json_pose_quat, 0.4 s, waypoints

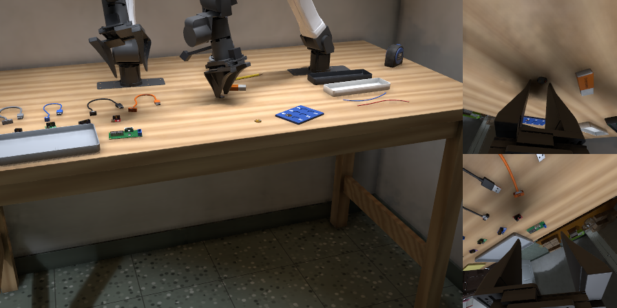R 319 -307 118, 55 7 -83, 21 95 22, 75. L 244 -64 17, 20 18 -96, -60 80 2, 32. Camera 1616 -352 499, -88 20 -43, 23 97 0
{"right": {"position": [0.319, -0.307, 0.118], "rotation": [0.280, 0.132, 0.948, 0.076], "gripper": 0.075}, "left": {"position": [0.244, -0.064, 0.017], "rotation": [0.126, -0.313, 0.940, 0.055], "gripper": 0.032}}

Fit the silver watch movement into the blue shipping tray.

{"left": {"position": [0.243, -0.063, 0.014], "gripper": 0.033}}
